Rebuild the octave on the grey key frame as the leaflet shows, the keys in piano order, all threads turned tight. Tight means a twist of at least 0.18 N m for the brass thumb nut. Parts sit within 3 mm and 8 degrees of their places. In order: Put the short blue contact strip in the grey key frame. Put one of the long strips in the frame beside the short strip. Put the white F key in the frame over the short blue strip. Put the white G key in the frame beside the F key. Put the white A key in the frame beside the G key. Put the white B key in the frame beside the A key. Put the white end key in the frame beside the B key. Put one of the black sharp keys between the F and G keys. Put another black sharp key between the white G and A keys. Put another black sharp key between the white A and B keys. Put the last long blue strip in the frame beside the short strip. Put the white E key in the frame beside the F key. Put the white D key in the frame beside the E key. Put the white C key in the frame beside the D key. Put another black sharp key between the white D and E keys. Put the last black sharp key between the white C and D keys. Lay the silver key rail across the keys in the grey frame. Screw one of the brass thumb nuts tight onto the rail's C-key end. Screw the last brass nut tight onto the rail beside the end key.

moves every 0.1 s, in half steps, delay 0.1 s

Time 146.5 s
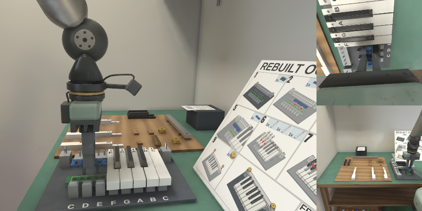C512 R472556354500600500521500402014e424423341

R500508500
hold
hold
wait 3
R499502502
R499504502
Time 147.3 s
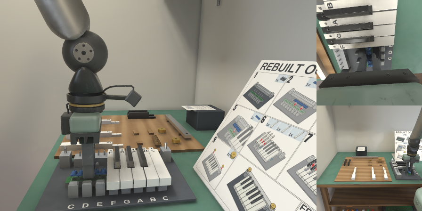C512 R472559354500600500521500402014e425423341

R499510502499500502500
R500512500
R502508501
R500504500
hold
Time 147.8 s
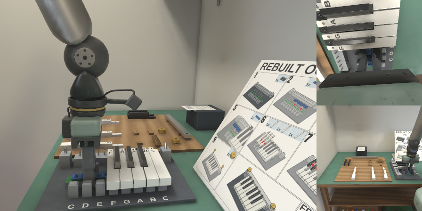C512 R471560354500600500521500402014e427424343

hold
hold
R500502500500500500511
hold
hold
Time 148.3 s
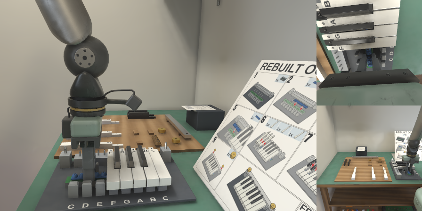C512 R472561354500600500521500402025e427424343

hold
hold
hold
R500480500
R498458504
R498442525
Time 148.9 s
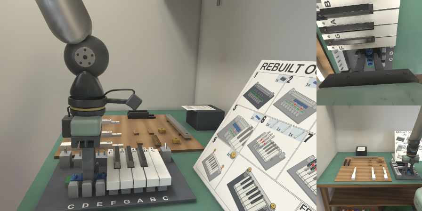C512 R472558354500600500521500402025e423422340

R498442551
R497464581
R494488604
R494500614
R491502615500498500500e519514547
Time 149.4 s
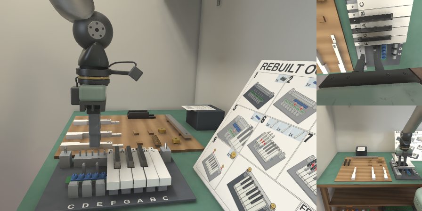C512 R471548371500600500521500402025e418422342

R492504614
R494510604
R496526568
R497538527
R500526506
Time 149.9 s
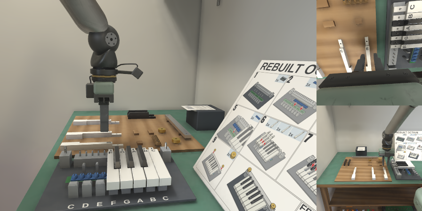C512 R468551399500600499522499402025e423427356

hold
hold
hold
hold
R500516500
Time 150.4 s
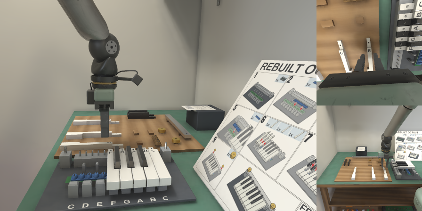C512 R468554400500600500522500402025e425428358

R501530498
R501530498
R498522499
R500514500
hold
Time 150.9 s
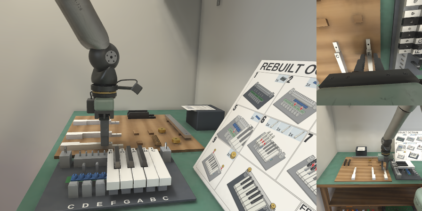C512 R468560400500600500522500402025e427430362

hold
R500500500500498500475
hold
hold
hold
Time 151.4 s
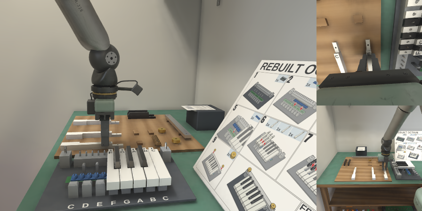C512 R468561399500600500523500403013e428430362

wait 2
R501468498
R500436494500498500500
R504428474500480500500
R510440454500456500500
R513464447500432500500
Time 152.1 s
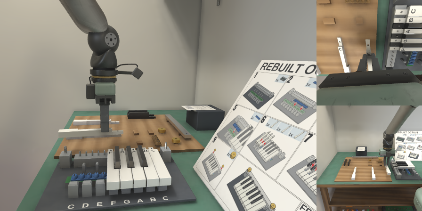C512 R469548395500600500534500406013e423426354

R512486451498418499500
R511498453498412499500
R510500450500408500500
R512500451500408500500
R512500451497410501500
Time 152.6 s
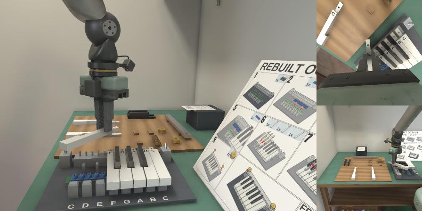C512 R473545380500600500595500468013e421422342

R512502446498416499500
R512508444500424500500
R510522461500454500500
R504534480
R501524492500498500500
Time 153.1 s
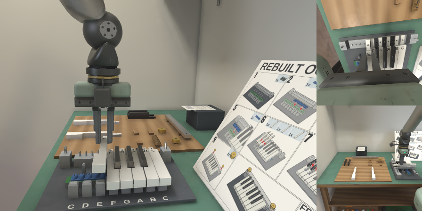C512 R475549369500600500598500520013e422422339

R501508498
hold
hold
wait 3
R501502498500498500500
R501504498
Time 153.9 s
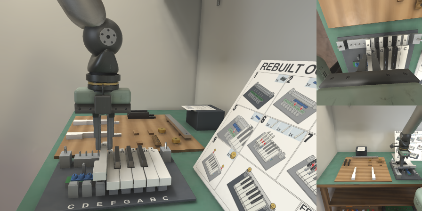C512 R475551368500600500598500520013e425423340

R500510500
R498514499
R500514500
R500512500
R500508500
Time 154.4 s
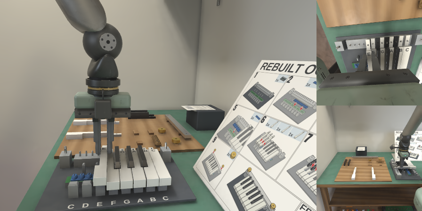C512 R475553368500600500598500521013e427424341

hold
hold
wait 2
R500500500500500500510
R500500500500500500505
hold
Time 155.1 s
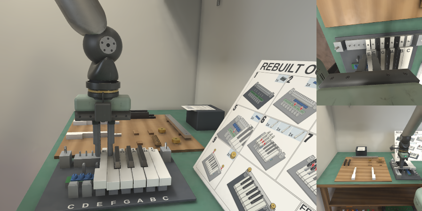C512 R475554368500600500598500521019e427424341

hold
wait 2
R500478500
R499458508500502500500
R490466546500510500500
R481486587500522500507
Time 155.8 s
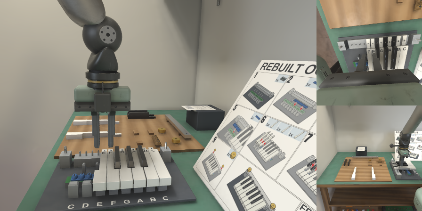C512 R475549370500600500598500519018e424423340

R476498609500542500500
R476500616500558500500e510514548
R475500617500568500500
R476500616500572500500
R474500615500574500500
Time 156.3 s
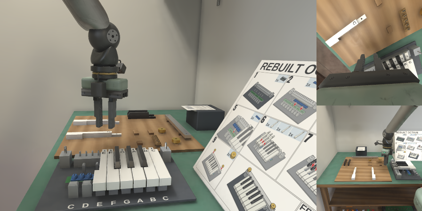C512 R468548404500600499593500464025e424427355

R476502616502574501500
R475502617503574499500
R476500616501574498500
R474500615500572500500
R476502616502566501500
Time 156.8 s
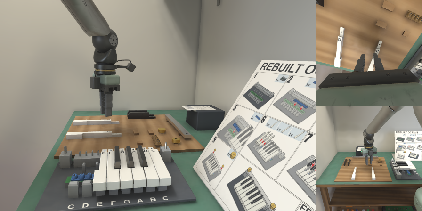C512 R461548433500600499553499415025e422433371

R477510612502550501500
R478522599500530500500
R485536561501514498500
R494544524503504499500
R501530503
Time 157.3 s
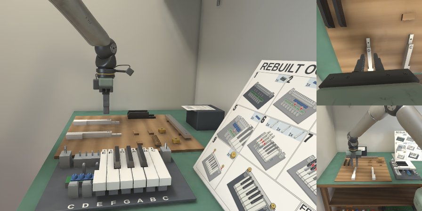C512 R456555457500600500522500402025e420448391

hold
hold
hold
hold
hold
R500514500
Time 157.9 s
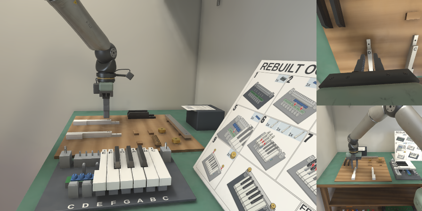C512 R456557457500600500522500403025e420448391

R501528498
R501530498
R500524500
R498514499
hold
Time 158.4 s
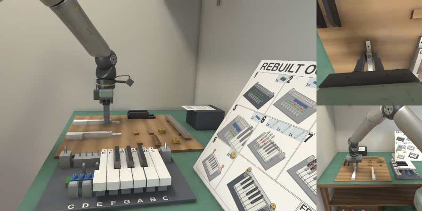C512 R456563457500600500522500403025e421450393

hold
R502500501500500500475
hold
R500500500
hold
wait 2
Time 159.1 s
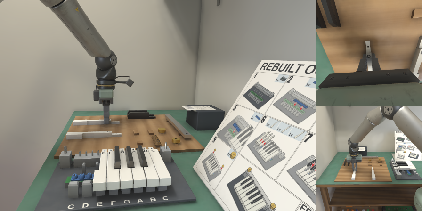C512 R456563457500600500522500403013e421451393

R501470498
R501438492
R505426461500494500500
R508436428500484500500
R514460400500464500500e511442422
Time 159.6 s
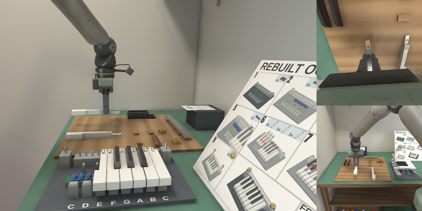C512 R457550451500600501526500403013e419444387

R515486385497444501500
R519500382497432501500
R517500381500428500500
R516500379500426500500
R516500379498424499500
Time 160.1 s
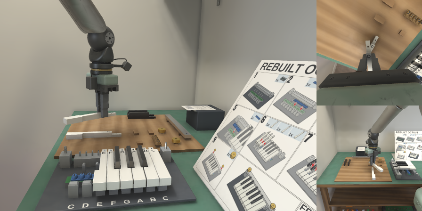C512 R462547416500600501579500439013e422428361

R517500381498424499500
R517500381497426501500
R517500381497428501500
R516500383500430500500
R515502387500446500500
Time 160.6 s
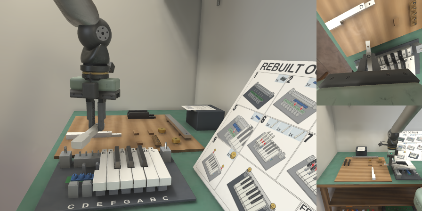C512 R466547386500600500600500499013e421423346

R514506400498466499500
R509522437498484499500
R503534471
R501526492
R501508498
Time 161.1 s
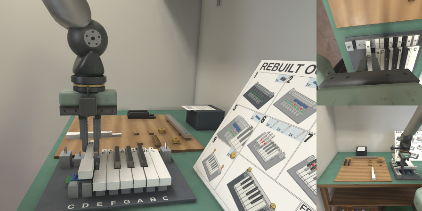C512 R468553367500600500598500521013e421422339

hold
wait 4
R500502500
R500504500
R500510500
R500514500
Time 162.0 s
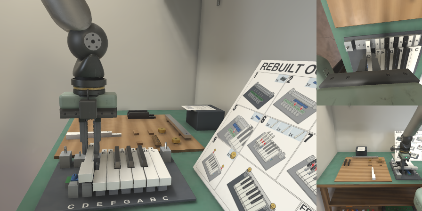C512 R469553367500600500598500521013e422422339

R500516500
R500514500
R500512500
R500512500
hold
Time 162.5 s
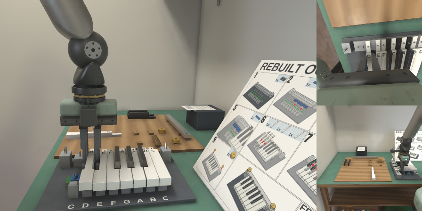C512 R469557367500600500598500521013e425423341

hold
hold
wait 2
R500502500500500500510
R500502500500500500505
hold
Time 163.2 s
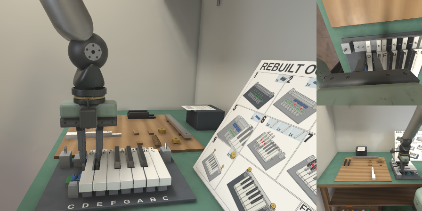C512 R468558367500600500598500521022e426424342

hold
hold
hold
R500480500
R498460506500502500500
R496454531500510500500
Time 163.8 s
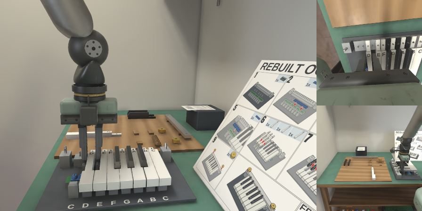C512 R468554368500600500598500520018e422422340

R497460559500524500508
R495476576499550502500
R492492581499572502500
R493500584500580500500
R493502584500582500500
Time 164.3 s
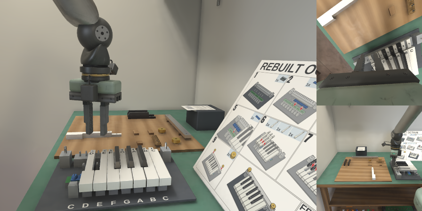C512 R467548388500600499595500469026e421423347

R494500582500584500500
R494500582501584498500
R492500581503584499500e505516545
R494502582502580501500
R494512586500566500500
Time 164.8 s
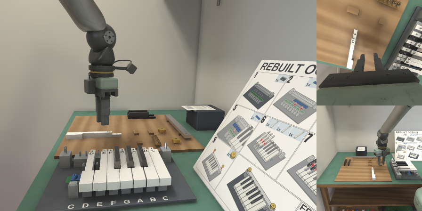C512 R465548408500600500551500414026e421427358

R491526585500550500500
R496538552500528500500
R499542517
R501526503
R501508498503500499500
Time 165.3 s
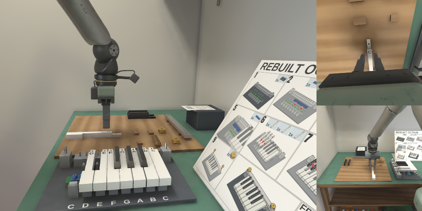C512 R464556423500600499522499402026e424435373

R501500498
hold
hold
R498514499
R498528499
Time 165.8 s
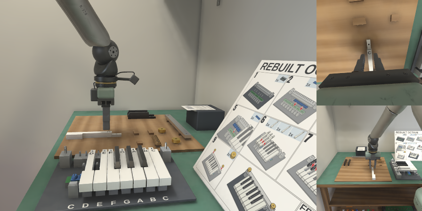C512 R464557423500600500522500402026e424434372

R500530500
R501524498
R500514500
hold
hold
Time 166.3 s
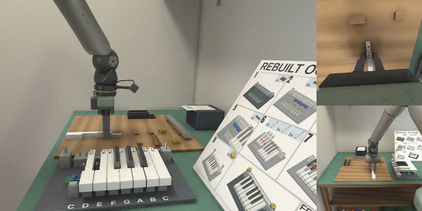C512 R464563423500600500522500402026e426437376

R500500500500498500474
hold
hold
hold
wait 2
R498472499
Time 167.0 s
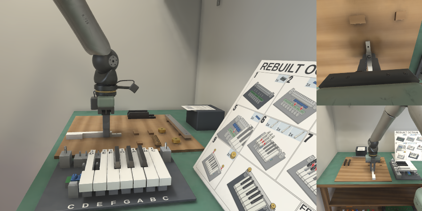C512 R464563423500600500523500403013e426437376

R499444493
R498430469500490500500
R500434442499476502500
R500456422499452502500
R496484416498430499500
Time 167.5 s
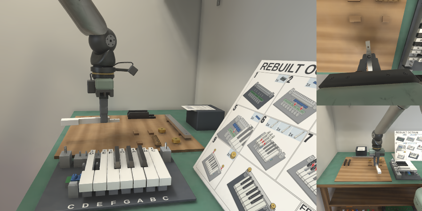C512 R464548411500600501542501409013e421427360

R496498416498418499500
R496500416499416502500
R499500415499418502500
R498500417500418500500
R496500416500416500500
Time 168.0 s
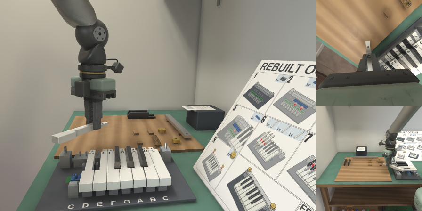C512 R463547390500600500591500459013e419423348

R496500416498418499500
R497502414498432499500
R497508419500450500500
R498524447500474500500
R498534478
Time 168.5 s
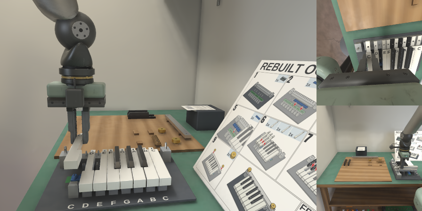C512 R462549367500600501598500519013e414420336

R500524494
hold
hold
hold
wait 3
R499502502500498500500
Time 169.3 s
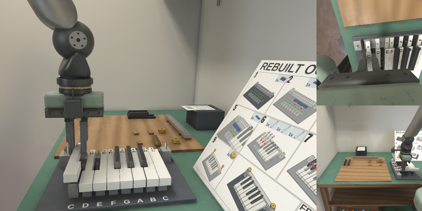C512 R462553366500600500598500520013e417421338

R499504502
R500510500
R500514500
R500514500
R500514500
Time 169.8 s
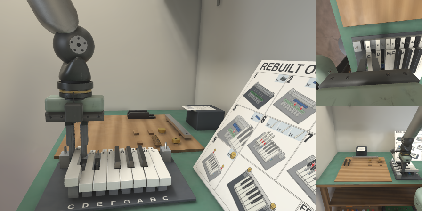C512 R462555366500600500598500521013e419421339

R500514500
R500512500
hold
R502502501
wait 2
R500502500
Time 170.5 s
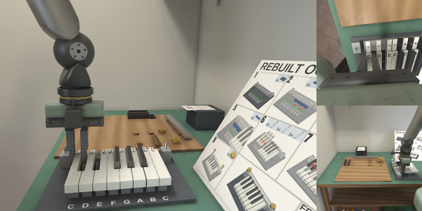C512 R462558366500600500598500521013e422422341

hold
hold
R500502500500500500510
R500502500500500500505
hold
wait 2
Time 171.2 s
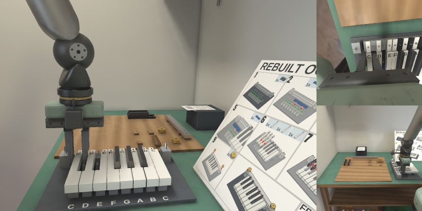C512 R462558366500600500598500521018e422422341

hold
R500476500
R501456507
R509452536500504500500
R518462572500510500505
R524480599500522500500
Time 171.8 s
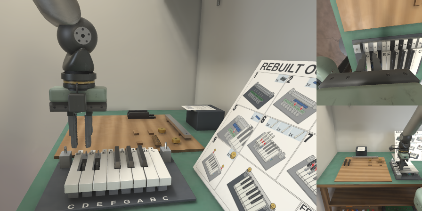C512 R464549374500600500598500518023e417421339

R527494611501534498500
R529502618502546496500
R527502617503554497500
R529500618503556497500e529532566
R529500618503556497500
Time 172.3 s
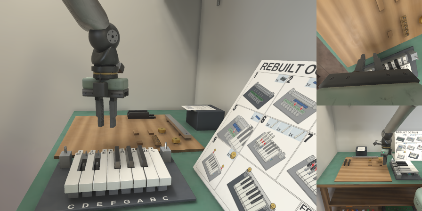C512 R472548406503600500596498474023e425428357

R527500617503556497500
R529500618504558495500
R530500616504558495500
R529500618506556496500
R529502618506556496500
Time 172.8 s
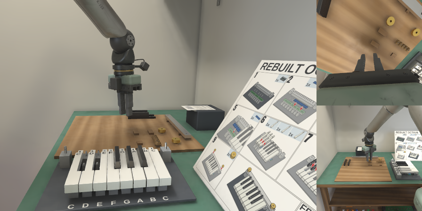C512 R479548436506600501572496431023e428437375

R530502616505556498500
R529500618505554498500
R528500616506548496500
R527502607506536496500
R526504600505522498500
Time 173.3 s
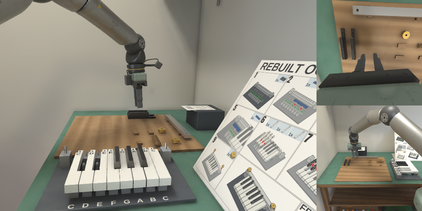C512 R486548468509600501530499405023e430458396

R521516574503512499500
R511536541
R506532516
R504514506
R502502501
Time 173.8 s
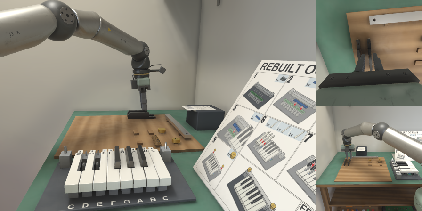C512 R490554482510600502522499403023e436480406

hold
R500500500
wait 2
R499514497500502500500
R499528497
R501530498
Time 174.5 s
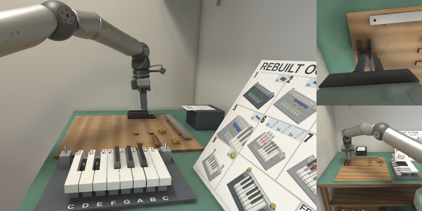C512 R490556482510600502522500402023e436480406

R500524500
R500512500
hold
R500500500500500500477
hold
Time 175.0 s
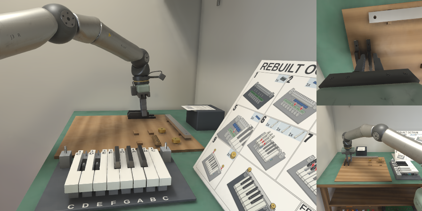C512 R490560482510600502522500402023e436482407

hold
hold
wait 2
R500470500
R499440493
R495426461500498500500
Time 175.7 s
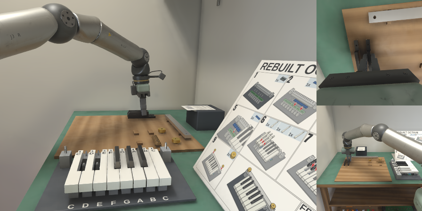C512 R490556482510600502522500402010e435478406

R489434428499492502500
R484458402499478502500
R484486387497464501500
R482498382497452503500
R480500381497444503500
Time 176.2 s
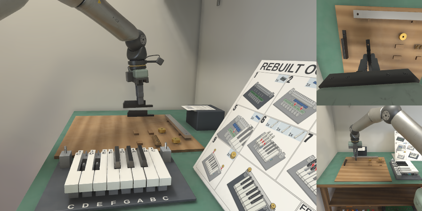C512 R487544461509600504538500407010e430453392

R480500381497442503500
R482500382498442504500
R482500382498444504500
R482500382499444502500
R480500381500442500500
